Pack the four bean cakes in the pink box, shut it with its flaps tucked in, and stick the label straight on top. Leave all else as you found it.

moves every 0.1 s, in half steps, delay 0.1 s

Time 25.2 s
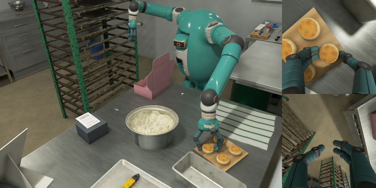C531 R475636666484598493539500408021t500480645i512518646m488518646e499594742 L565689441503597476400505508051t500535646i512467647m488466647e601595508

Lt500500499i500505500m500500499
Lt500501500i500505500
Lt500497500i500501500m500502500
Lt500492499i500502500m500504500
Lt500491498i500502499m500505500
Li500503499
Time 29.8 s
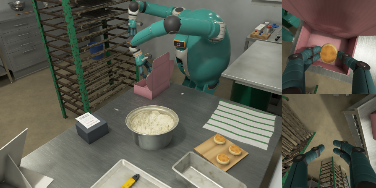C531 R475636666484598493539500408021t500480645i512518646m488518646e499594742 L507669583541590485458504409042t500530645i512472646m488469646e535581554

L575502512500484498500
L554502505500488498500
L526500501
hold
L500500500
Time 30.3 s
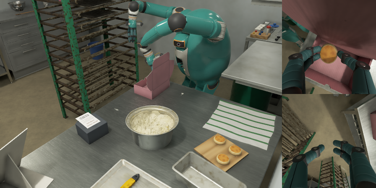C531 R475636666484598493539500408021t500480645i512518646m488518646e500594742 L522670586543590489469503405042t500530645i512472646m488470646e540576548

L500500500
L500502500
L500518500500498498500
L500536500e488518507
L500552498500498500500e486524509
L500558498e486534507
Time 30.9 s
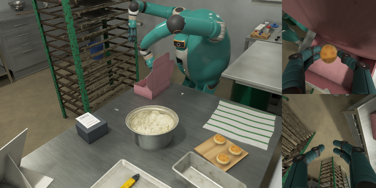C531 R475636666484598493539500408021t500480645i512518646m488518646e499594742 L522675586544589489470504405042t500530645i512472646m488470646e539579548

L498556500
L500548500
L500538500
L500528500t500496500m500504500
L500514500t500499500i500501500m500501500
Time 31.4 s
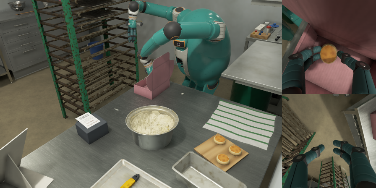C531 R475636666484598493539500408021t500480645i512518646m488518646e500594742 L522689586544589490470504405041t500530645i512472646m488470646e536588550

Lt500501500i500499500m500499500
L500500500t500502500i500498500m500498500
Lt500503500i500496500m500496500
Lt500504500i500495500m500495500
Lt500505500i500494500m500497500
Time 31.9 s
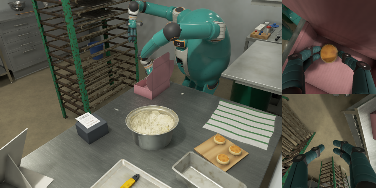C531 R475636666484598493539500408021t500480645i512518646m488518646e500594742 L522690586544589489470504405047t500533646i512470646m488467646e535589550

Li500495500m500498500
hold
hold
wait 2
L500478500
L500452500
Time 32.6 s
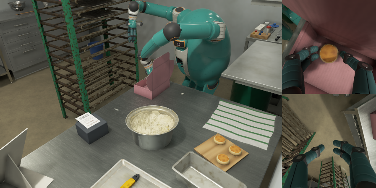C531 R475636666484598493539500408021t500480645i512518646m488518646e500594742 L522690586544589490470504405055t500537646i512464646m488464646e535589550

L500426500
L496414498t500503499i500497500m500496500
L472414493500508500500t500503499
L445422485500516500500t500503500m500497500
L427432474502522500500
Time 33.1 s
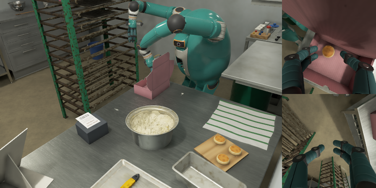C531 R475636666484598493539500408021t500480645i512518646m488518646e500594742 L519670585543590488468503405059t500539645i512463646m488462646e540577548

L420438462502528500500
L423440448502530500500
L431440434502532500500
L444444419502532500500
L457450410502532502500
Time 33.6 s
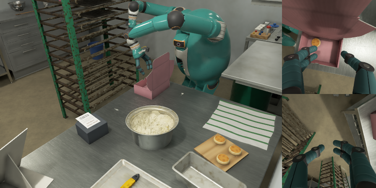C531 R475636666484598493539500408021t500480645i512518646m488518646e500594742 L499652573539590480445506417061t500540646i512462646m488461646e539575552

L471458400500532502500
L483462395500532502500
L496468390502530500500
L506474388502528500500e536488458
L516482389502526500500e542488456
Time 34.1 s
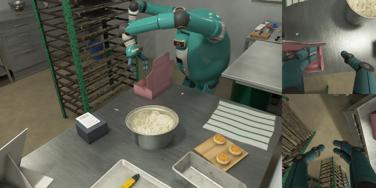C531 R475636666484598493539500408021t500480645i512518646m488518646e500594742 L492641545531591472423507437061t500540646i512462646m488461646e545572544

L522486389502524500500
L528490389502524502500
L534496392502524500500
L539498394502522500500
L543502394502520500500
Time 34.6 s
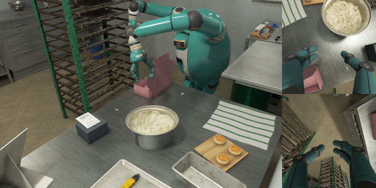C531 R475636666484598493539500408021t500480645i512518646m488518646e500594742 L498637514524592469410508457061t500540646i512462646m488461646e558571531

L547504396502520500500
L549508396502520500500
L553512399502520502500e556508467
L555514401502518502500e555506473
L559516405500518500500
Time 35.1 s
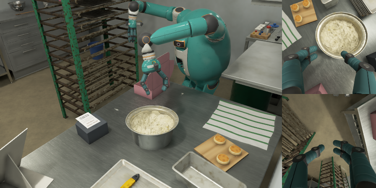C531 R475636666484598493539500408021t500480645i512518646m488518646e500594742 L511639485517593468404509475061t500540646i512462646m488461646e574574520

L563518407500518500500
L565522409502518500500
L567526409502516502500
L569530413502516502500
L572534418502518500500
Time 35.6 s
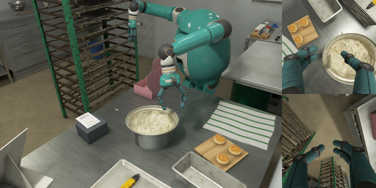C531 R475636666484598493539500408021t500480645i512518646m488518646e499594742 L529645459510594467401508491061t500540646i512462646m488461646e587579514

L574538422502518500500
L576540426502516500500
L578546430504516502500
L579552434504518502500
L583556442502518500500
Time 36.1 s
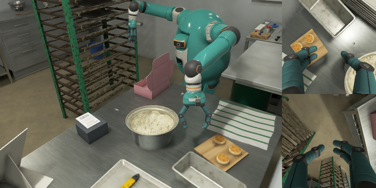C531 R475636666484598493539500408021t500480645i512518646m488518646e499594742 L549656438504595469401507508061t500540646i512462646m488461646e596586510

L583560452502516502500
L580564464502516502500
L573564474502516502500
L559552485502512500500
L538536494502508500500
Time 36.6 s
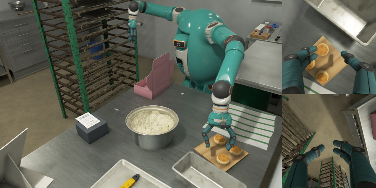C531 R475636666484598493539500408021t500480645i512518646m488518646e499594742 L571673426498596472403505523061t500540646i512462646m488461646e602596508

L520520499
hold
hold
hold
L500514500t500499500i500501500m500501500
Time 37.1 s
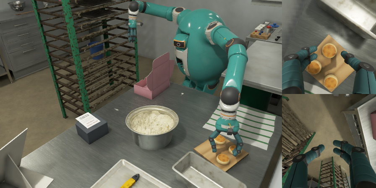C531 R475636666484598493539500408021t500480645i512518646m488518646e499594742 L577678425497596472404504527061t500540646i512462646m488461646e604599507

L500528500t500496500i500503500m500503500
R500500500 L500534500t500499500i500500501m500500501
L500534500t500499500i500500501m500501500
L502532500i500499500
L500528500t500496500i500505500m500504500
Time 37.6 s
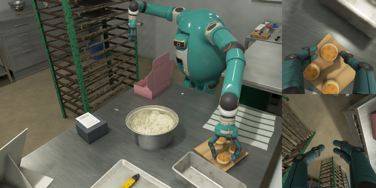C531 R475636666484598493539500408021t500480645i512518646m488518646e499594742 L577686425497596473404504527059t500538646i512462647m488462647e602603507

L500516500t500495500m500505500
Lt500495500i500505500m500505500
Lt500495500i500505500m500505500
Lt500495500i500505500m500505500
Lt500500499i500505500m500501500
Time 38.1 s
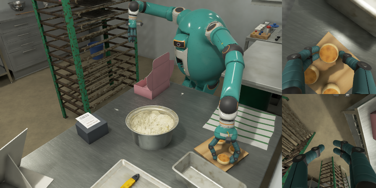C531 R475636666484598493539500408021t500480645i512518646m488518646e499594742 L577689425497596472404504527048t500533646i512468647m488467647e602605507

Lt500501500i500505500
Lt500498500i500501500m500502500
Lt500492499i500502499m500504499
Lt500491498i500502499m500505499
L500498500i500504499
L500480500t500494499m500505499
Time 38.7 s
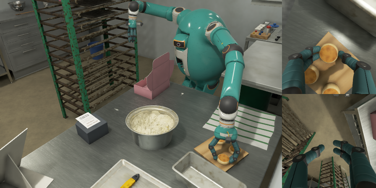C531 R475636666484598493539500408021t500480645i512518646m488518646e499594742 L577689425497596473404504527045t500532645i512471647m488468647e602605507

L496458502i500505499
L484444507500498500500e504456502
Re502494500 L465440514500496500500
L441436527500494500500
L420434536500492500500
